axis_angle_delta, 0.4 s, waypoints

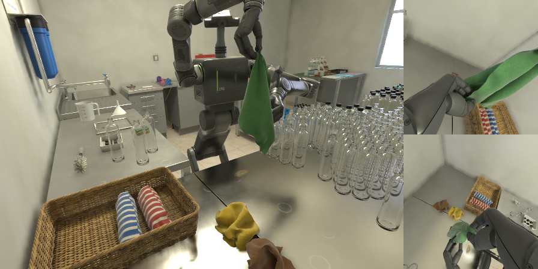R 512 -153 572, 20 37 -91, 6 -93 -37, 0, tips 14 47 122, 17 57 126, 4 53 124, -13 50 122, -27 52 109. L 502 -127 361, -2 -96 -27, -97 -4 24, 0, tips 15 -44 122, 21 -56 125, 4 -54 124, -13 -53 122, -27 -55 110. Base. Camera 1114 -633 604, -85 37 -38, 42 91 -4

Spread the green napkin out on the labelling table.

right thumb: 0.4 2.1 -1.1; index: 0.2 -1.9 -0.8; middle: 0.1 -0.5 -0.3; ring: 0.0 0.1 0.0; little: 0.0 0.0 0.0
left position: 0.0 0.0 0.0; thumb: 0.3 -2.2 -1.1; index: -0.1 1.4 -0.6; middle: 0.1 0.6 -0.2; ring: 0.0 0.1 0.0; little: 0.0 0.1 0.0
base: 0.0 0.0 0.0
